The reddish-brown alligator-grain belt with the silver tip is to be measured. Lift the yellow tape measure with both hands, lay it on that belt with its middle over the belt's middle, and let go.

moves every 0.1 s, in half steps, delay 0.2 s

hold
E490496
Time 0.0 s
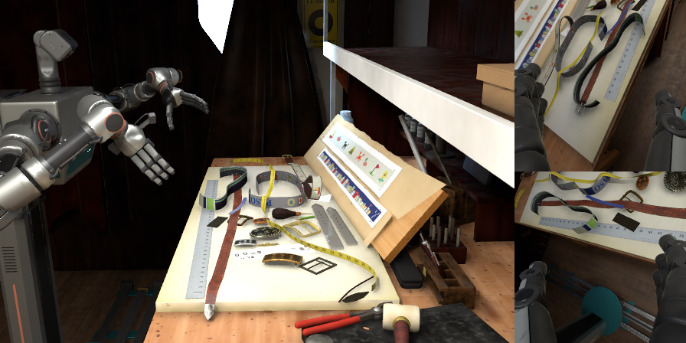C517 R427599617550568554539539416126t500425645i523574647m500574647r477574647e346605540 L433594756556557440417542463126t500576645i523426647m500426647r477426647e353590852

E467486
E442475
E430469
E440474
hold
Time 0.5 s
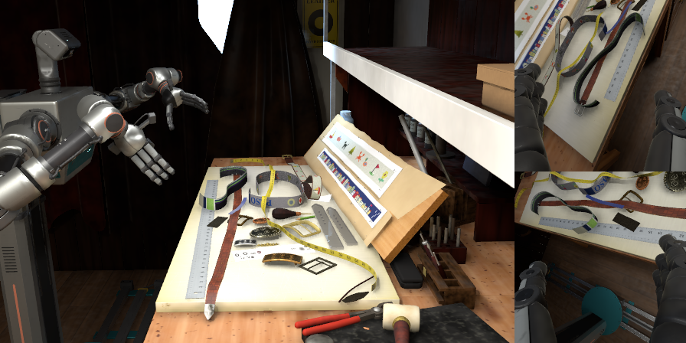C517 R427599617550568554539539416126t500425645i523574647m500574647r477574647e346605540 L433594756556557440417542463126t500576645i523426647m500426647r477426647e353590852

hold
hold
hold
hold
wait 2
Li500499500r500499500
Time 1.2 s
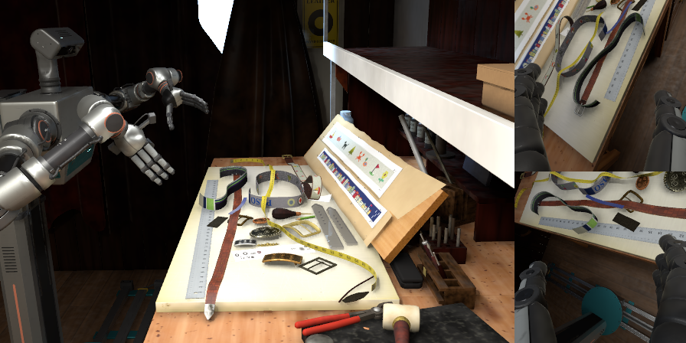C517 R427599617550568554539539416126t500425645i523574647m500574647r477574647e346605540 L433594756556557440417542463126t500576645i523426646m500426647r477426646e353590852

Li500492496r500492496
Li500483492r500483492
Li500481489r500481489
hold
Li500492493r500492493
Li500493494r500493494
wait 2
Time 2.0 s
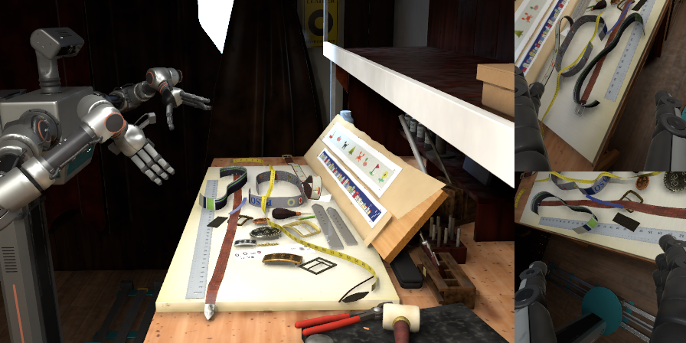C517 R427599617550568554539539416126t500425645i523574647m500574647r477574647e346605540 L433594756556557440417542463126t500576645i523407637m500426647r477407637e353590852

Ri500502499r500502499
Ri500509496r500509496 Li500495496r500495496
Ri500514493r500514493
Ri500522487r500522487
Ri500516490r500516490 Li500496497r500496497
Ri500513491r500513491 Li500496497r500496497
Ri500508494r500508494 Li500496497r500496497
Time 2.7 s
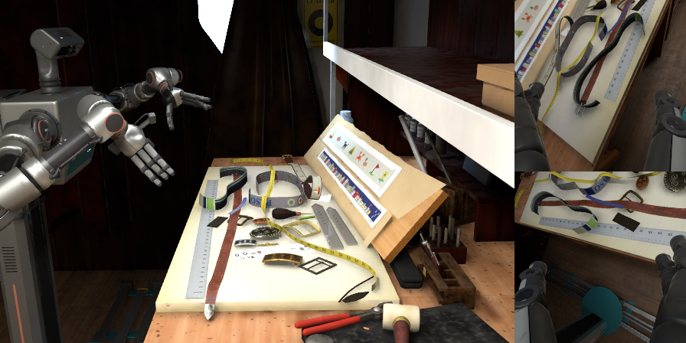C517 R427599617550568554539539416126t500425645i523590638m500574647r477590638e346605540 L433594756556557440417542463126t500576645i523404635m500426647r477404635e353590852

Ri500506495r500506495 Li500496496r500496496
Ri500504497r500504497 Li500496496r500496496
R511504495498502500500t500505500m500495500 L505506509500496502500t500495500m500505500
R537512488494506501500t500511500i500501499m500490500r500501499 L515516528498488504500t500490500m500511500
R562520479492512499500t500512500m500489500 L525528545497482506500t500488500m500512500
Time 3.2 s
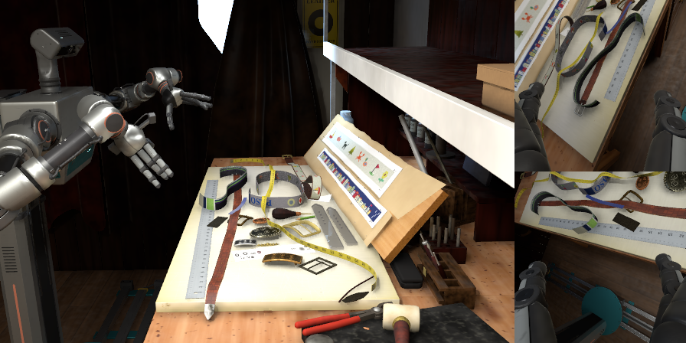C517 R427599617550568554538538416126t500424645i523602629m500574647r477602629e346604539 L433594756556557440417542463126t500575645i523399630m500426647r477399630e352589852

R577526473490514499500t500510499m500489499e543496507 L531536559495476509500t500490500m500511500
R587528470488516499500t500508499m500489499e565528519 L534538565495472509500t500492500m500511500
R593530467486518500500t500507500m500489500 L536540566495472509500t500494500m500511500
R593532467486518500500t500506500m500488500 L536542566495472511500t500494500m500511500
R591532469486518500500t500506500m500487500 L536542568497472510500t500494499m500511500
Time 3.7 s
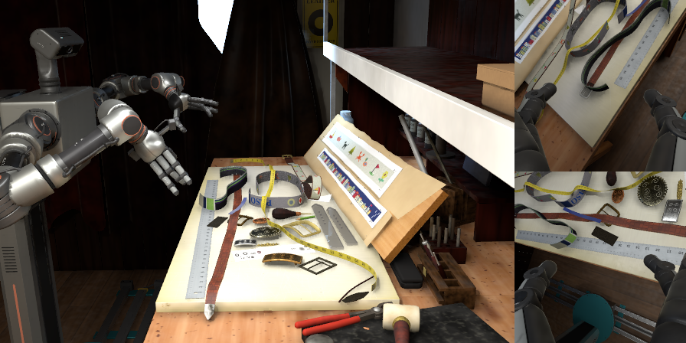C517 R447606610555572541528531409099t500439645i523599632m500556646r477599632e359605542 L441603771563560450424534445100t500561646i523398629m500444647r477398629e341573853

R591530469486518500500t500507500m500488500 L536540568497472508500t500493499m500511500
R593530467486518500500t500508500m500488500 L536540568495470509500t500492499m500511500
R593532467486520498500t500509500m500488500 L536542568495470511500t500491500m500512500
R593532467486520498500t500509500m500488500 L538540568497472510500t500491500m500512500
R593530469486518500500t500510500m500489500 L538540568497472510500t500491500m500512500
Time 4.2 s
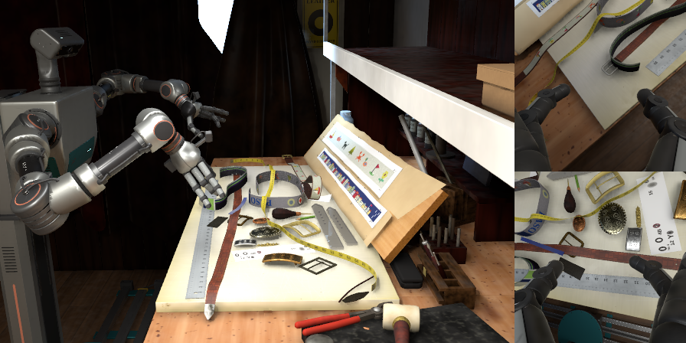C517 R473615600560577523513519403074t500448645i523599633m500539647r477599633e376610551 L452614790568564465439524425075t500552645i523397629m500460647r477397629e341573853

R593530469486518500500t500509500m500495500 L536540568497470510500t500491500m500505500
R591530469484518498500t500509500m500496500 L536542568497470510500t500491500m500506500
R591532467484518498500t500511500 L536540566497472508500t500490500
R593532467486518498500t500511500m500498500 L538538566497472508500t500488500
R593532469486518498500t500505500 L538540568497470510500t500489500
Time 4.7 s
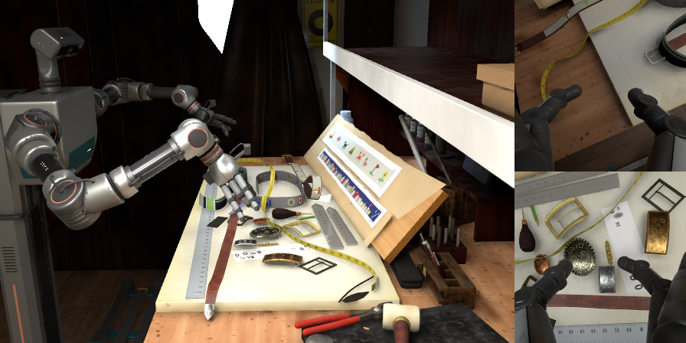C517 R498623590562579503497506400050t500460645i523599633m500528647r477599633e393610562 L462626809569570481459515410051t500540645i523397629m500472647r477397629e347586853

R589530472486518498500t500507498i500503498m500487496r500503498 L538540564497472510500t500493499i500502502m500512497r500502502
R583528472488518497500t500502499i500504497m500499500r500504497e560488564 L535536560497474508500t500498500i500500501m500500499r500500501
R574526475488516497500t500504499m500497499 L530532553497476506500t500497500m500498500
R562522479490512499500t500513497i500499500m500487496r500499500 L525526543499480506500
R550516482492510499500t500503500i500501499m500504501r500501499 L520520536499484506500
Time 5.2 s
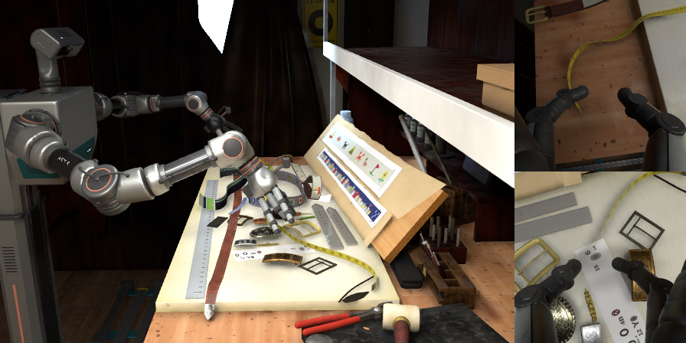C517 R523632581561578484481494402034t500469644i523601630m500521645r477601630e409606578 L472637828565576495483509402034t500530645i523397629m500479646r477397629e355600850

R543516487492508499500t500501501i500503497r500503497 L518516530498486504500i500498498r500498498
R531512492494506499500i500504496r500504496e524468533 L512512521500490502500
R514504498498504498500i500504496r500504496 L505506509
Ri500503498r500503498
Ri500502498r500502498
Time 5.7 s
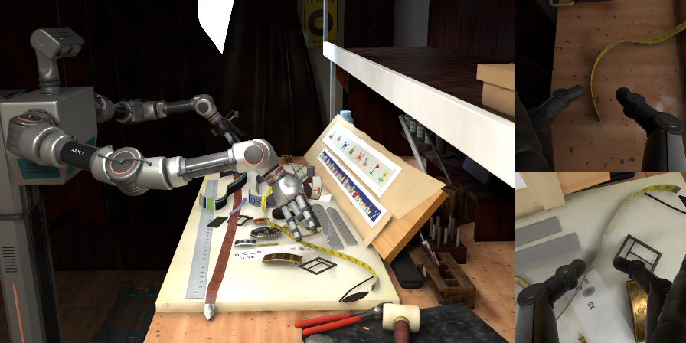C517 R534636577559576474474488404034t500473645i523600632m500525646r477600632e416598588 L477642836562579502495506400036t500528645i523399631m500474646r477399631e360605848

Ri500504497r500504497
R506512499t500505500i500502498m500495500r500502498 L504510502500496500500t500495500i500498498m500505500r500498498
R514534498500502500500 L513534509500490500500
R520548498500504500500t500505500 L519550510500486500500t500495500
R522550497t500503499m500496499 L519552508500486500500t500497499i500498498m500503499r500498498
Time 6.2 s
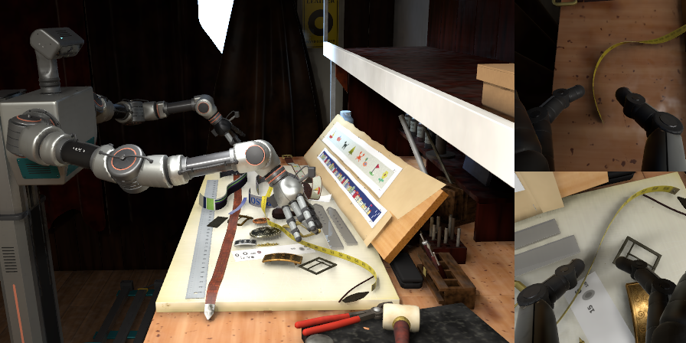C517 R535638577559576474474488404032t500474645i523602630m500524647r477602630e418598591 L478644837562578504497507400032t500526645i523399631m500476647r477399631e361607847

R516542498500502498500t500512496i500500499m500483494r500500499 L515542506500490500500t500488496i500500499m500517494r500500499
R506534499t500502500i500502498m500498500r500502498 L506534503t500498499i500498498m500503499r500498498
R500526500t500510497i500501499m500487495r500501499 L500526502t500490497i500499499m500514495r500499499
R500520500t500497502m500507503 L498520500t500503502m500493503
R500516500 L500514500m500494503
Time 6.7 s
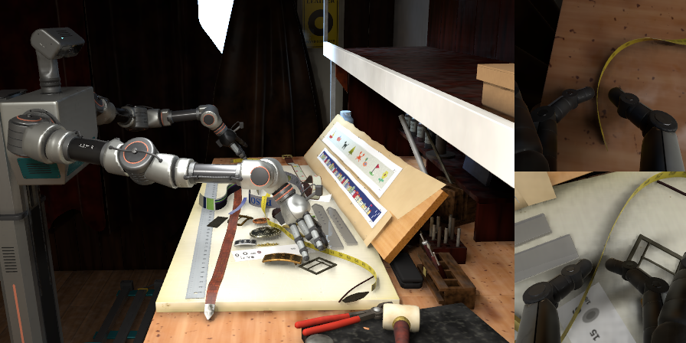C517 R539649576559576473472488405013t500482643i523598633m500513644r477598633e421596599 L481656839561579509506507400013t500518643i523402633m500487644r477402633e363612845

Rt500494502i500504496r500504496 L500512500t500506503i500496496r500496496
Rt500493502 Lt500506502
Rt500492503 Lt500507502
Lt500508503i500498498r500498498
R502510500t500500502i500505496m500495500r500505496 L500510500t500500502i500496496m500505500r500496496
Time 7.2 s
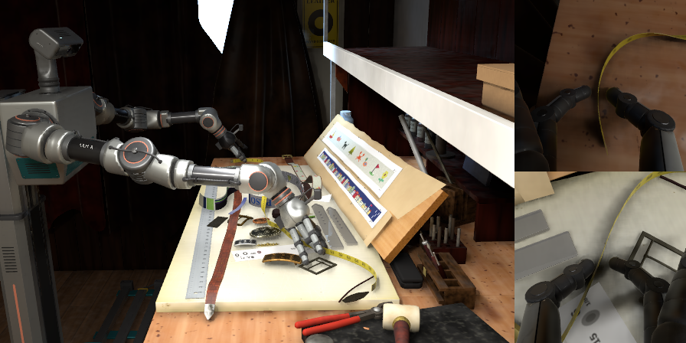C517 R539650576560575473471489405017t500484643i523598633m500518646r477598633e422596600 L481657839562578509506506400017t500516643i523402633m500481647r477402633e363612845

R502506500t500501502 L502504500t500499502
R502502500t500502501 L502502498t500498501m500505500
Rt500503501m500495500 Lt500497501m500505500
Rt500503501m500495500 Lt500496501m500505500
Rt500504501m500495500 Lm500505500
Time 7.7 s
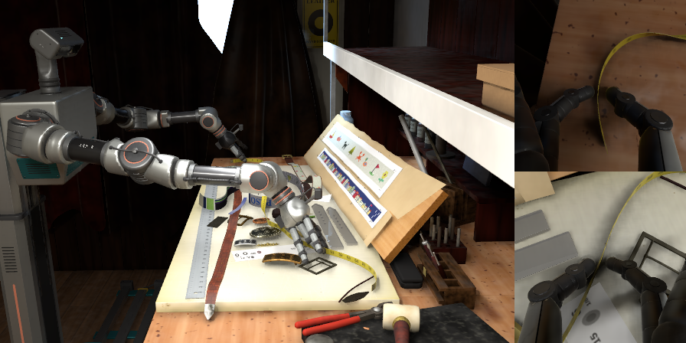C517 R539650576560576473472489405010t500486644i523601630m500514646r477601630e422596600 L481657838562578509506506400011t500515645i523403634m500487647r477403634e363612845

Rt500504500m500495500 Lt500495500m500505500
Rt500505500m500495500 Lt500494500m500505500
Rt500505500m500495500 Lt500494500m500505500
Rt500505500m500495500 Lt500494500m500506500
Rt500505500m500494500 Lt500494499m500506499
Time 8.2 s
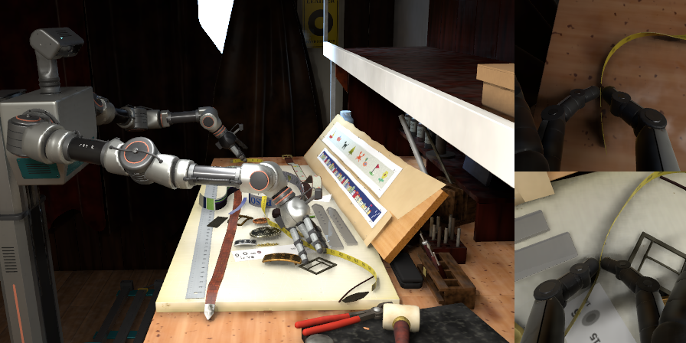C517 R539650576560576473472489405000t500490645i523602630m500507647r477602630e422596600 L481657838562578509506507400000t500510646i523403634m500493647r477403634e363612845

Rt500506499m500493499 Lt500492499m500507499
R502498498t500503499m500495498 L502500502t500494497m500508496
R502488498498502500500t500507497i500499500m500489495r500499500 L502490504500502502500t500491496i500498498m500513494r500498498
R500470500498502498500t500508496i500497503m500488494r500497503 L504472504500506500500t500490495i500501501m500514493r500501501
R498452498500502496500t500507498i500496504m500490496r500496504 L502452504502508498500t500492497i500502502m500512496r500502502
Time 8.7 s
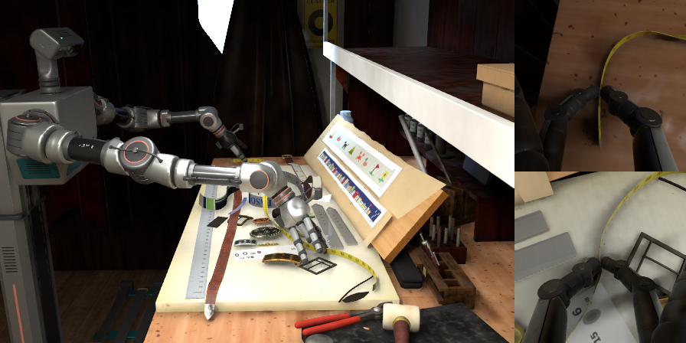C517 R539649576559576472471488405000t500491646i523601631m500507649r477601631e422596599 L481656839561579508505507400000t500509646i523403634m500492648r477403634e363612845

R496434496499502494500 L502434504502510498500m500511496
R495418494499504492500 L504420504500514500500
R494408487499506492500t500506497i500499500r500499500 L507410505500518500500
R494404479499510492500 L509408505500520498500i500499499r500499499
R487404471501514494500t500506497i500501499r500501499 L506408501498520498500
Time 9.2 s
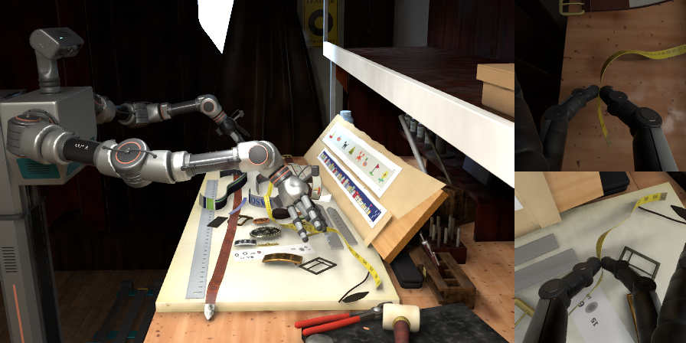C517 R538629574563571469467489406000t500492646i523595636m500508649r477595636e418594590 L483637840563578501493507401000t500508646i523405636m500492649r477405636e365606846

R479406460502518496500e491448475 L504410502498522498500
R474414449502522496500e492444479 L506416497500524496500i500501501r500501501e513490494
R471420443502526498500 L507422493500526496500i500502502r500502502
R465428438502526500500 L507432489500526498500
R456440435502528500500e485458476 L504442483500524498500i500499499r500499499
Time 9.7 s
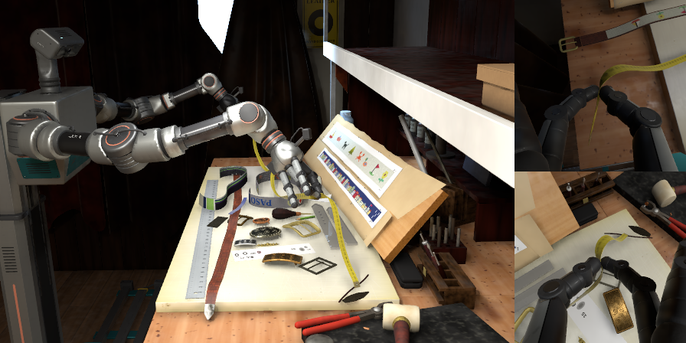C517 R532604562559569458449492414000t500492646i523592638m500507649r477592638e415581584 L484612839563576486471507404000t500507646i523405636m500492649r477405636e371602845

R446454432502528500500e478466464 L501454474500524500500
R438464433502528502500e469482461 L500464464500524500500
R432480431504528502500t500507497m500489495 L497476458500522500500i500501501r500501501
R426492432504528502500i500503498m500488495r500503498 L496488450500520502500i500503502r500503502
R420500435504526502500t500508497i500502498m500487495r500502498 L496494446498520502500i500502502r500502502
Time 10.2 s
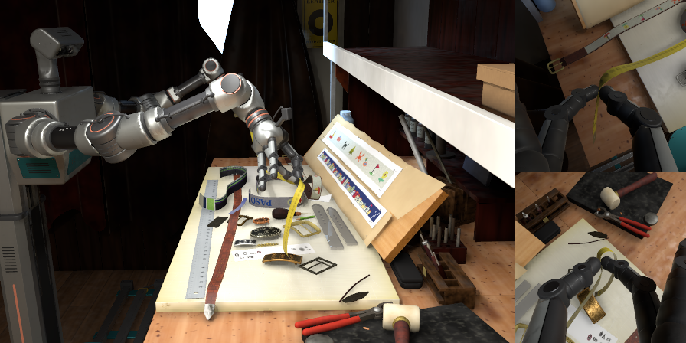C517 R516592543547570446429494430000t500492646i523592638m500507649r477592638e408574573 L484600831559576472450507414000t500507646i523404635m500492649r477404635e378599842

R418504435504526502500i500501499m500487494r500501499 L496498444498520500500i500500499r500500499
R418506435502526504500i500499501m500486494r500499501 L496502446500518500500i500501500r500501500
R422506438502526504500i500495503r500495503 L496502448500518502500
R429506444502524504500 L496500452498518502500i500503502r500503502
R436506447502520502500i500497502r500497502 L497500456498516502500
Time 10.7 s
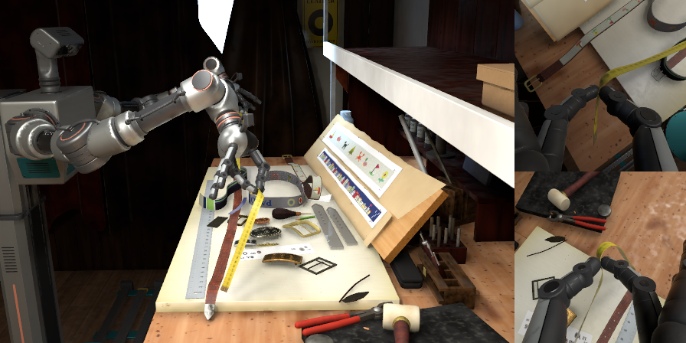C517 R493593525531572438413495450000t500492646i523593637m500507649r477593637e395576559 L483600815552576462435506424000t500507646i523407637m500492649r477407637e382600840

R445504456502518502500i500496502m500488495r500496502 L496500462500512502500
R456502465502516502500t500507497 L497500470500510500500
R469502475502510502500t500506497i500499500m500490495r500499500 L497500478500508500500
R478502484502506502500 L500502486500506500500
R487500489500504502500i500503498r500503498 L501500492
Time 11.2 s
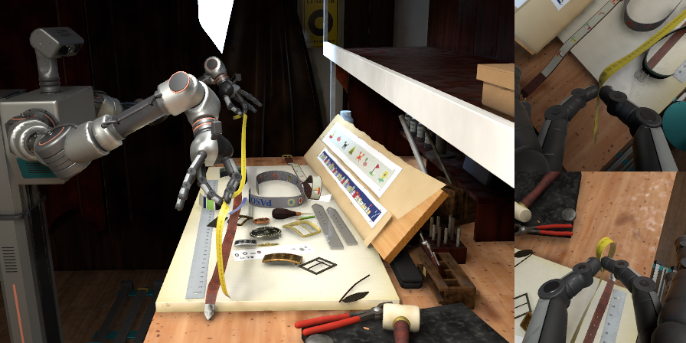C517 R478594514521574436407495464000t500492646i523586641m500507649r477586641e387577553 L481600805547577456427506432000t500507646i523410638m500492649r477410638e385601838

R496500496500502500500i500503498r500503498
Rm500489496
Ri500502499r500502499
hold
hold
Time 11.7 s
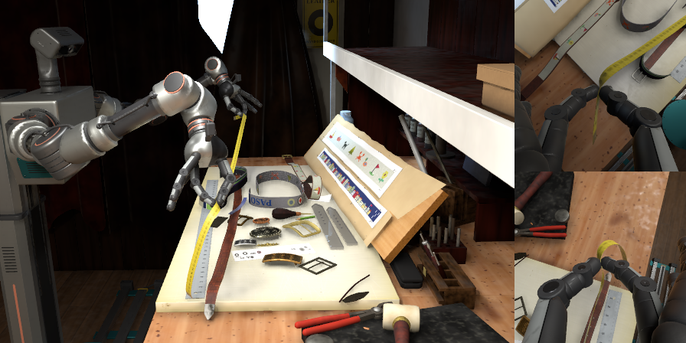C517 R477594513520574436406495466000t500492646i523590639m500507648r477590639e386577552 L482600804546576455426506433000t500507646i523410638m500492649r477410638e386601837

hold
hold
hold
hold
hold
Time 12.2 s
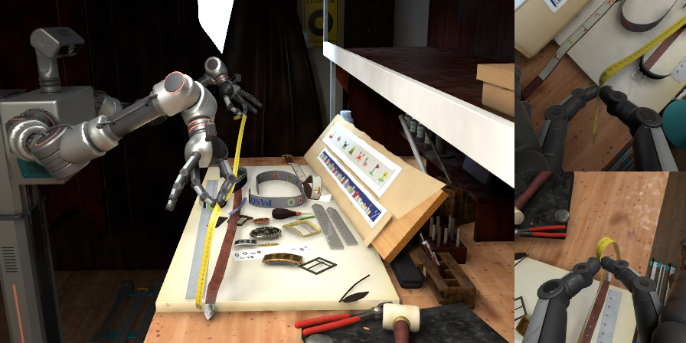C517 R477594513520574436406495466000t500492646i523590638m500507649r477590638e386577552 L482600804546576455426506433000t500507646i523410638m500492649r477410638e386601837

hold
hold
hold
hold
hold
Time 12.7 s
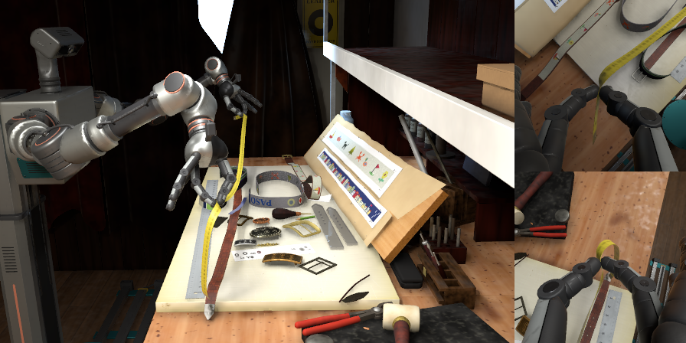C517 R477594513520574436406495466000t500492646i523590638m500507649r477590638e386577552 L482600804546576455426506433000t500507646i523410638m500492649r477410638e386601837

hold
hold
hold
hold
hold
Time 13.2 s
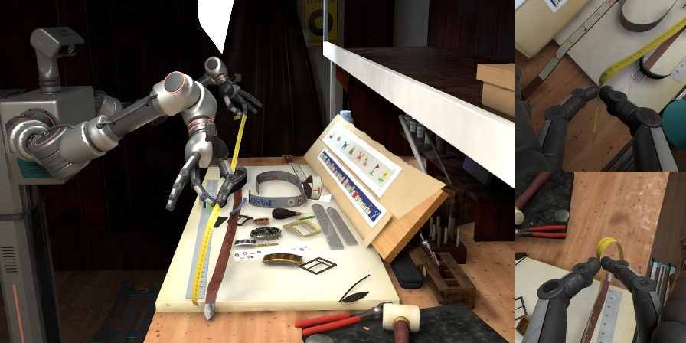C517 R477594513520574436406495466000t500492646i523590638m500507649r477590638e386577552 L482600804546576455426506433000t500507646i523410638m500492649r477410638e386601837

hold
hold
hold
hold
hold
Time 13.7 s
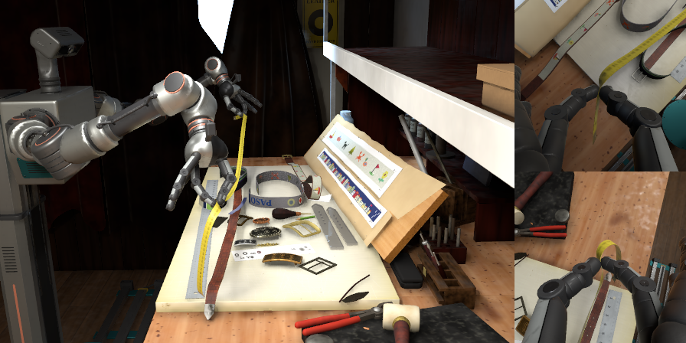C517 R477594513520574436406495466000t500492646i523590638m500507649r477590638e386577552 L482600804546576455426506433000t500507646i523410638m500492649r477410638e386601837

hold
hold
hold
hold
hold
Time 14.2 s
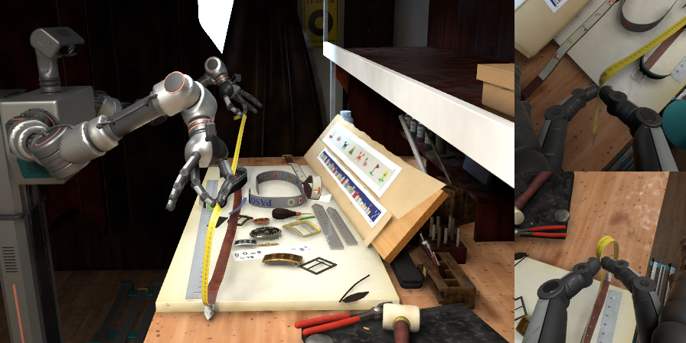C517 R477594513520574436406495466000t500492646i523590638m500507649r477590638e386577552 L482600804546576455426506433000t500507646i523410638m500492649r477410638e386601837

hold
hold
hold
hold
hold
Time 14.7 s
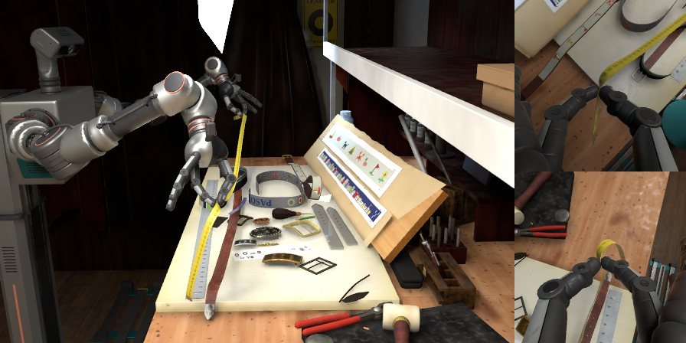C517 R477594513520574436406495466000t500492646i523590638m500507649r477590638e386577552 L482600804546576455426506433000t500507646i523410638m500492649r477410638e386601837

hold
hold
hold
hold
hold
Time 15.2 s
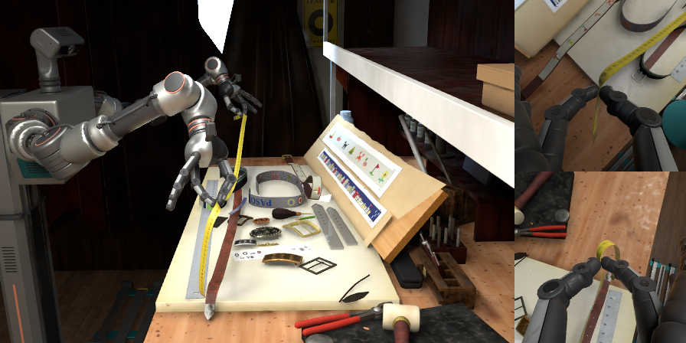C517 R477594513520574436406495466000t500492646i523590638m500507649r477590638e386577552 L482600804546576455426506433000t500507646i523410638m500492649r477410638e386601837

hold
hold
hold
hold
hold
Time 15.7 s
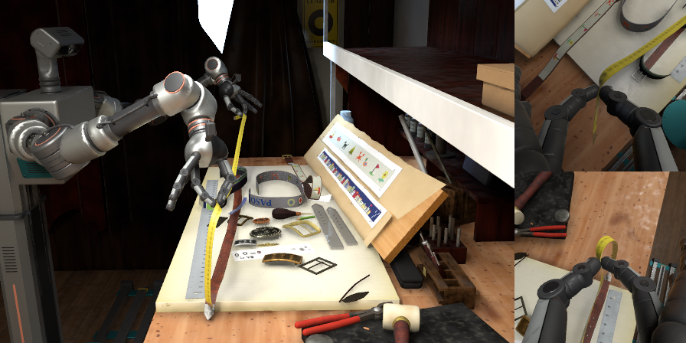C517 R477594513520574436406495466000t500492646i523590638m500507649r477590638e386577552 L482600804546576455426506433000t500507646i523410638m500492649r477410638e386601837

hold
hold
hold
hold
R496520486 L501516508
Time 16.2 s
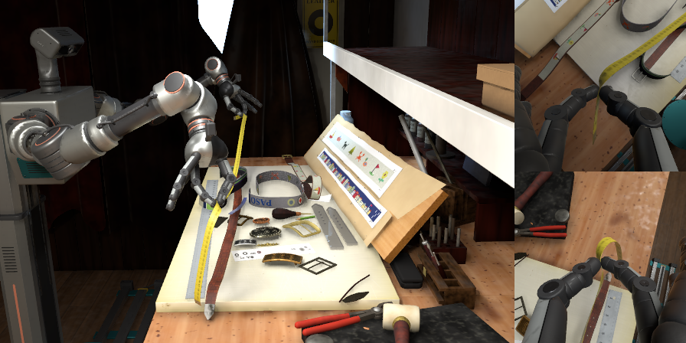C517 R477594513520574436406495466000t500492646i523590638m500507649r477590638e386577552 L482600804546576455426506433000t500507646i523410638m500492649r477410638e386601837

R493544473 L504534514
R493562471502502500500 L504548514500502502500
R495574478504504502500 L503560510
R501578490504504502500 L503568506502504502500
R504578498504504502500 L500568504502504502500e490528499
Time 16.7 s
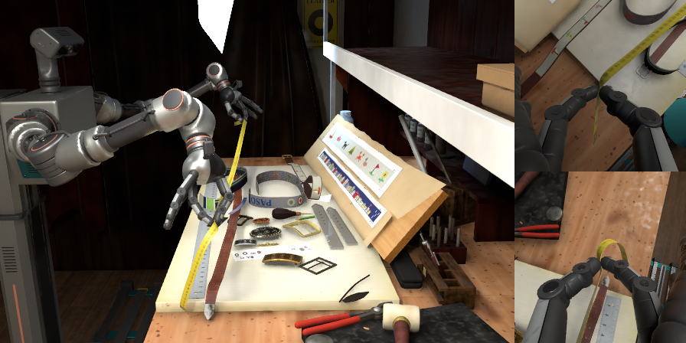C517 R475607507518575437406495467000t500492646i523590638m500507649r477590638e384582550 L482610807545577455425505434000t500507646i523410638m500492649r477410638e383605838

R502570500506504501500 L500560502502504502500e492528497
R502558500 L500550502
R502550498504502502500 L500542502502502500500
R500542498504504502500 L498536502502502502500
R500524500 L500522502
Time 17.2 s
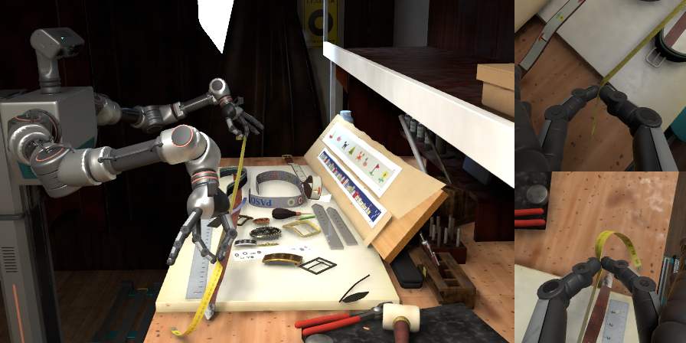C517 R476625507515578439405495470000t500492646i523590638m500507649r477590638e385588551 L482626807543578455423506437000t500507646i523410638m500492649r477410638e381611838

R500508500
hold
L498498500
hold
hold
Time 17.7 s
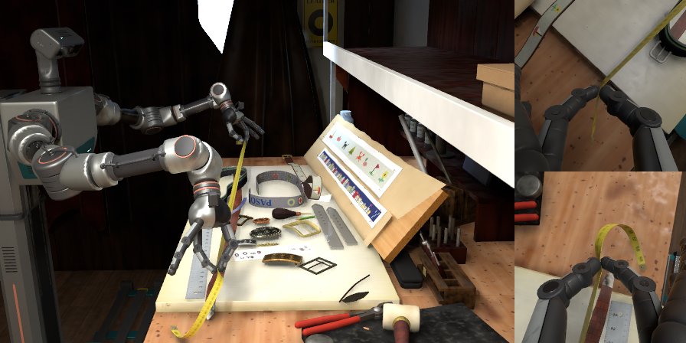C517 R476628507514579440404495471000t500492646i523590638m500507649r477590638e385589552 L482628808542579455423505437000t500507646i523410638m500492649r477410638e380612837

hold
hold
hold
hold
R498526500 L499526494
